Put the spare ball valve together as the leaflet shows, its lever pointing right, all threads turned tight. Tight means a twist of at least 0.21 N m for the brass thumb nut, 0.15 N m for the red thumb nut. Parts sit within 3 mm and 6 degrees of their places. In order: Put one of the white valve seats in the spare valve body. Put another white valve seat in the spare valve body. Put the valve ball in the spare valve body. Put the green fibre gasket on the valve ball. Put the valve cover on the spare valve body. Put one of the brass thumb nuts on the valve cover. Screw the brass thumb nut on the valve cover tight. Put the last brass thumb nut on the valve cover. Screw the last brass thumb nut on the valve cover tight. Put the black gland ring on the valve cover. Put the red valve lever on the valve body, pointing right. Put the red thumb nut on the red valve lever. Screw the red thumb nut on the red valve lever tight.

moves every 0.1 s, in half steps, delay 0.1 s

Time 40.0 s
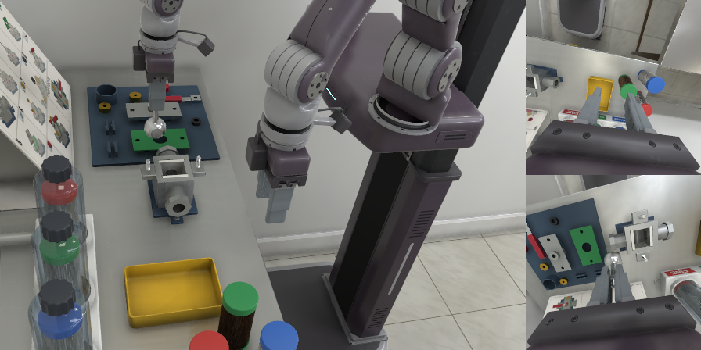C541 R477666479499600501523501403012e516564515 L525649402501600499526499403043e560542438

R548500426
R534514448498498498500
R520524472
R508524490
R502514498
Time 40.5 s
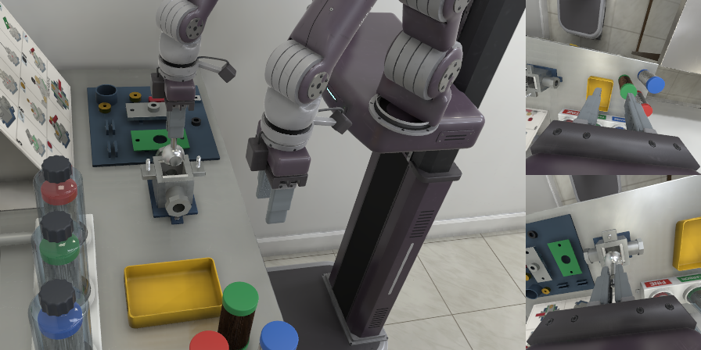C541 R483671469500600500524500403012e519568508 L525649402501600499526499403043e560542438

hold
hold
hold
hold
hold
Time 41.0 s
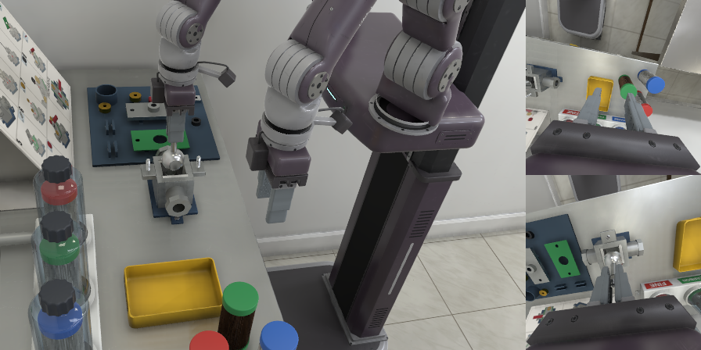C541 R483671469500600500524500403012e519569507 L525649402501600499526499403043e560542438

R500496506
hold
hold
hold
R502502502500498502500
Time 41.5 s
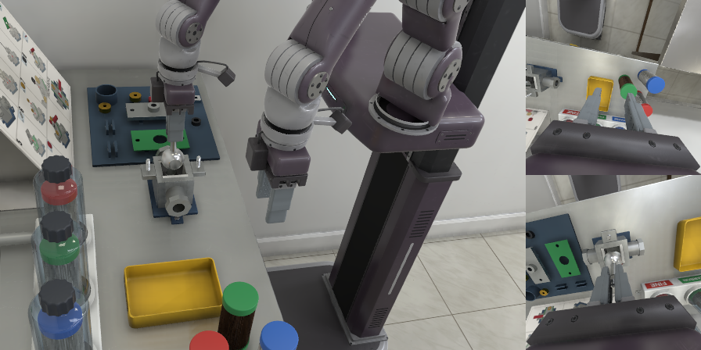C541 R483671469500600500524500403012e519569508 L525649402501600499526499403043e560542438

R504510504
R504518504500498500500
R504524504
R502526504
R502526502
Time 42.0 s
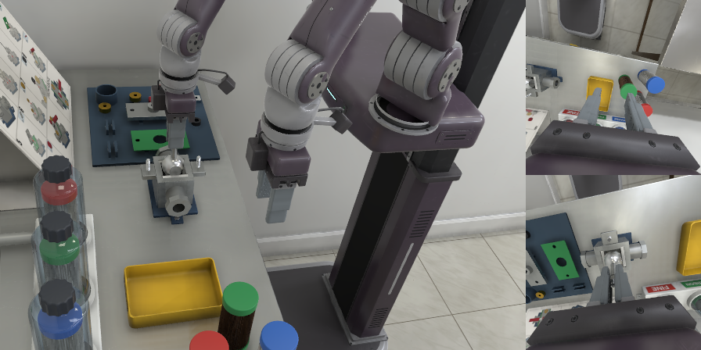C541 R483678470500600500526500403012e518572506 L525649402501600499526499403043e560542438

R502526502
R502524502
R502522504
R502518504
R500516504
